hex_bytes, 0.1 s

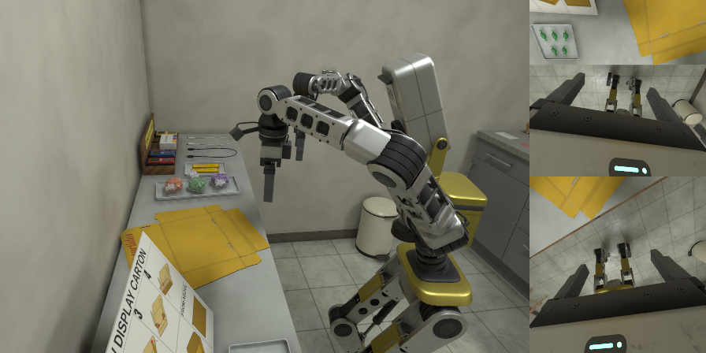R 130 419 1075, 0 100 0, 6 0 100, 110. L 32 401 784, 0 100 0, 6 0 100, 110. Base. Camera 733, 2 44 90, 100 -5 0

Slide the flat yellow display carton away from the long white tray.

7FC7F67FD8008008000008007FA8018008008000007FF80188E
